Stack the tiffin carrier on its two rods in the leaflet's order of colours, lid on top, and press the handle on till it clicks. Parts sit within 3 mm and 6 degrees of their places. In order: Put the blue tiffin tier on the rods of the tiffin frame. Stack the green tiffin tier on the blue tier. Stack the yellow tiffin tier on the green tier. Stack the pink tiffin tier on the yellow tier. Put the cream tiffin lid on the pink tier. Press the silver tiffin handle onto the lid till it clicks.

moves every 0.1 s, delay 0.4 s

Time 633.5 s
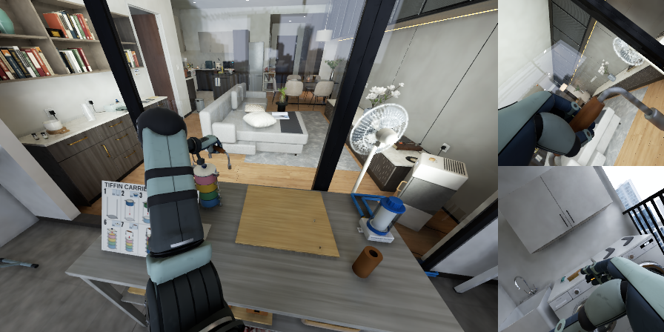C534 R634587144570506571571490430081t513490603i518589604m503590605r489590602e545541127 L464587416534582546451558435000t513465601i520458604m504464601r491463547e456531332 E556534

L491521503i497510495e496513507
L497514500501499500500t499476488i496507497e497507504
L500507499500499500500
Lt499477488i497509496m499511492
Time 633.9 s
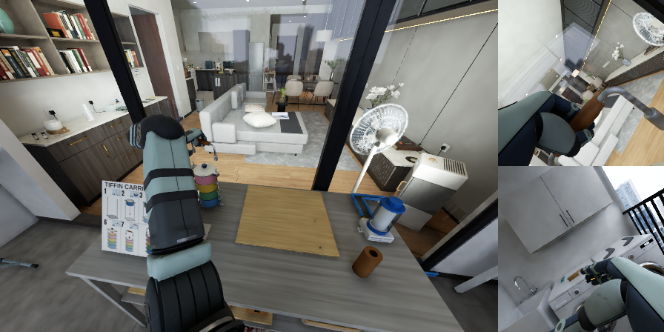C534 R634587144570506571571490430081t513490603i518589604m503590605r489590602e545541127 L448585423527581551462558428000t513465601i520457604m504465602r491463547e454535335 E556534

Li497512495
hold
Li497510496
hold
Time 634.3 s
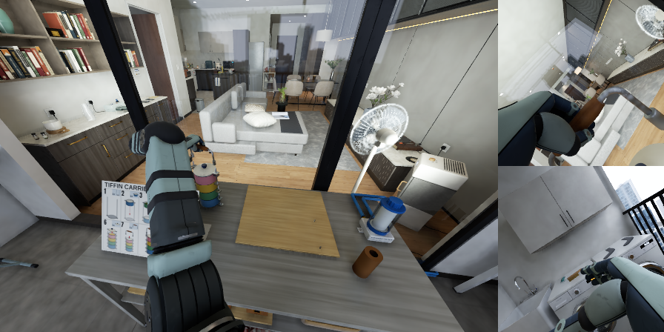C534 R634587144570506571571490430081t513490603i518589604m503590605r489590602e545541127 L445592424526581553463558428000t513465602i520456605m504464602r491463547e453539337 E556534

hold
L501499498
hold
hold
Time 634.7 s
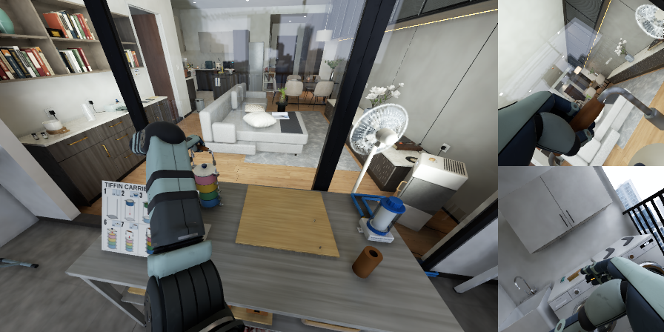C534 R634588144570506571571490430081t513490603i518589604m503590605r489590602e545541127 L445592424526581552463558428000t513465602i521457605m504464602r491463547e453539337 E556534

hold
L500500499499499500500
L500501499499498501500
L500502500498498501500
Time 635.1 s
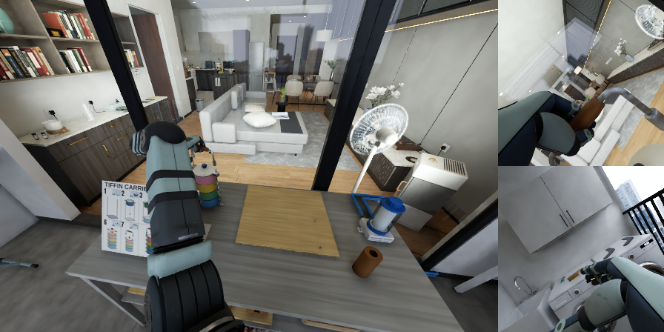C534 R634587144570506571571490430081t513490603i518589604m503590605r489590602e545541127 L445592423526581552463558428000t513465602i521457605m504464602r491463547e454539337 E556534

L500503500498497501500
L499504499497497501500
L499503499497497501500
L500502500498497501500
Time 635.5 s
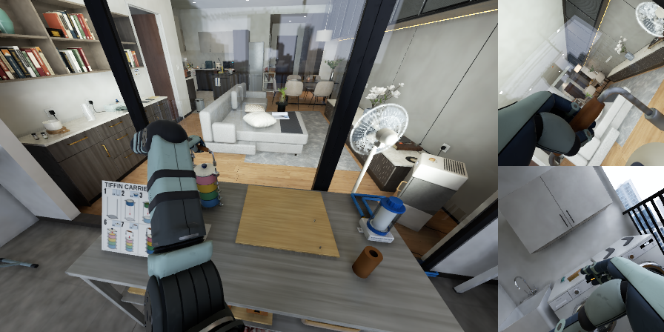C534 R634587144570506571571490430081t513490603i518589604m503590605r489590602e545541127 L446592423525582552464557426000t513465602i521457605m504464602r491463547e455538337 E556534

L500501499499498501500
L500500499
hold
hold
